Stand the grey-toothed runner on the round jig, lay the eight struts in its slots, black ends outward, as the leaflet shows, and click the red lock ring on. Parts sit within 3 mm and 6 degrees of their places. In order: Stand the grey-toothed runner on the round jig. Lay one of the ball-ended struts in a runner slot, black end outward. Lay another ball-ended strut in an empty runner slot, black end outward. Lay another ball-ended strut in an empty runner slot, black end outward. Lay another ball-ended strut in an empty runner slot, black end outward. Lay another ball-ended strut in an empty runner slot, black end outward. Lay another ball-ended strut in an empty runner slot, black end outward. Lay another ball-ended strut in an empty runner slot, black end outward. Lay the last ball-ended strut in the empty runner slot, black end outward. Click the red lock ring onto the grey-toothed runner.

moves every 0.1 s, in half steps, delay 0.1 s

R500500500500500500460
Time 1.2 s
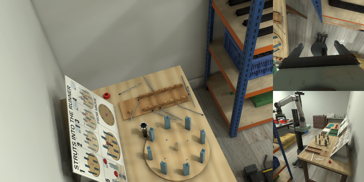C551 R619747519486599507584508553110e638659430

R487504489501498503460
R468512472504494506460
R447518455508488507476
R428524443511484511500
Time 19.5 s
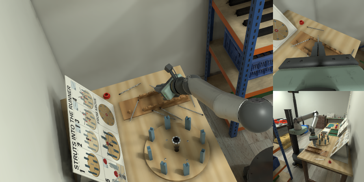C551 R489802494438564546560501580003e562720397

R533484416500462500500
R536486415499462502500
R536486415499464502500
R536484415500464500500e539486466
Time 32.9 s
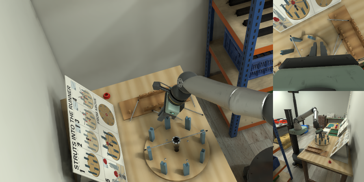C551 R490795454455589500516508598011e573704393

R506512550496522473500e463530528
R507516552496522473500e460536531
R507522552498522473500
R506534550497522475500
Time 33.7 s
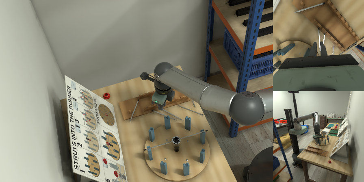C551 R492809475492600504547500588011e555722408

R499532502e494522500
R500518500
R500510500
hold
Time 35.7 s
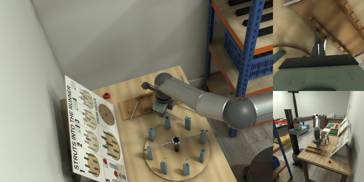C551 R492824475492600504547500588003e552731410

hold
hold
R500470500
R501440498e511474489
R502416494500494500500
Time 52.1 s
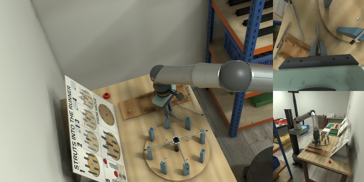C551 R499822477510599493441500419011e551714432

hold
R500500500500502500489
hold
hold
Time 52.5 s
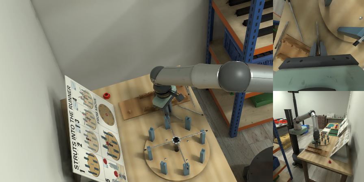C551 R499823477510599493440500420003e550715433

hold
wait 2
R500474500
R500446500
R501422498
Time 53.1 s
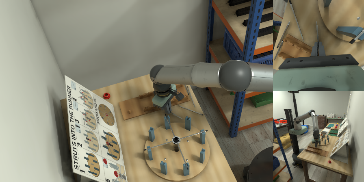C551 R499819477510599493440500420003e551714433

R499412493500498500500e525456486
R488418470500496500500
R478438442499494497500
R469460421498494495500
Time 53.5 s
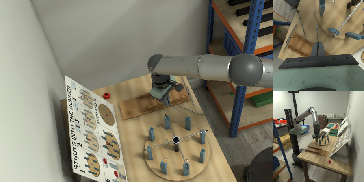C551 R497802472509599493442500419003e556704429

R466478411498492495500
R465488409497492497500
R467492409497492497500
R472498424497492497500e496522473
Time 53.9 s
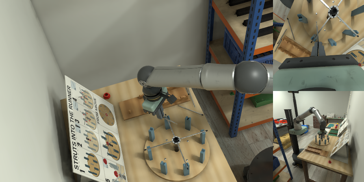C551 R490797453513599492447501415003e558704423

R479504440496494499500
R487510463
R493512484
R496510494
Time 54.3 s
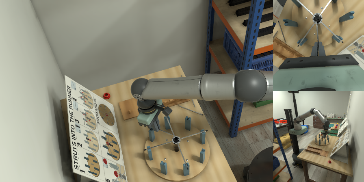C551 R486798441515598491450500413003e557708418

hold
hold
hold
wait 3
R503510499500498500500
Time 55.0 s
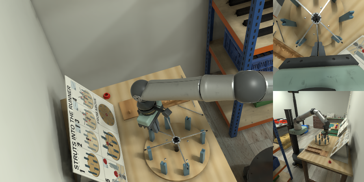C551 R486799441515598491450500414003e557709418

R503520497503496499500
R501520498
R500512500500500500500
R500506500
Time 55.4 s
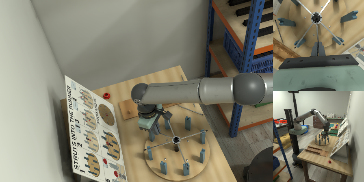C551 R486802441516598492451501413003e556711417

hold
R500502500
hold
R500502500500500500515
R500502500500500500508
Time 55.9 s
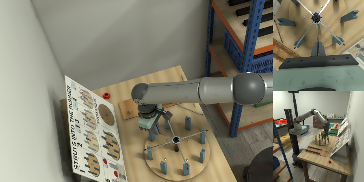C551 R486802441515599492451500413005e556711417

R502496501
R504474506501496498500
R506456511501490496500
R514460525504480495500
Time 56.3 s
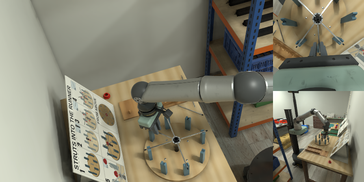C551 R487799442516598493453501412011e557709418

R519476538506470491500
R522488543506464490500
R522496543508464490500
R522502541508464490500e500504496
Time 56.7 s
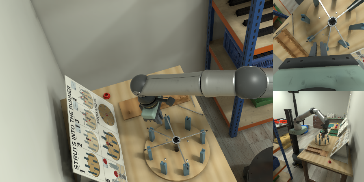C551 R491794450523597502475507403011e557707420

R522504543506464490500
R522508543506466490500
R523508544508466490500
R522508543508464490500
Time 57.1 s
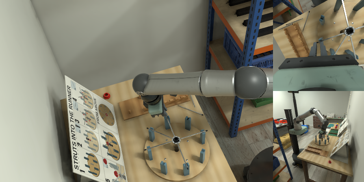C551 R496795460528595514503513401011e557707420

R520510542508464490500
R519510544508466490500
R520512542506466490500
R520512542506464490500
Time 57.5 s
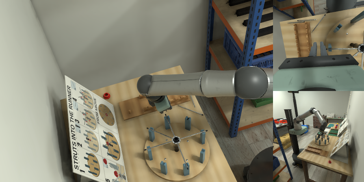C551 R500797469529592527531518406011e558706419

R519512544508464490500e503500488
R520512542508466490500
R519512544508466490500
R519512544508464490500
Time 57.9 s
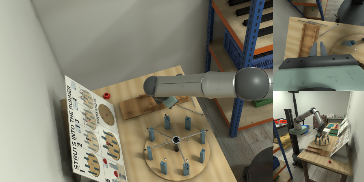C551 R504800479527588540556519419011e558706418

R518510542508464490500
R518510542506466491500
R517512543506466491500
R517512543508464490500
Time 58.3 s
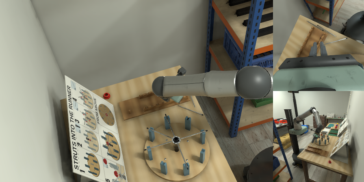C551 R508803489521584550577518439011e559704418

R516512541508464490500
R516512541508466490500
R516514541506466490500
R516514541506464490500
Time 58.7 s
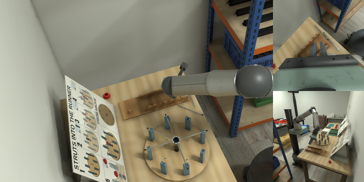C551 R512806498512579560592514463011e560704418

R518514542507464492500
R518514542507466492500
R516514541508466490500
R516516541506466490500
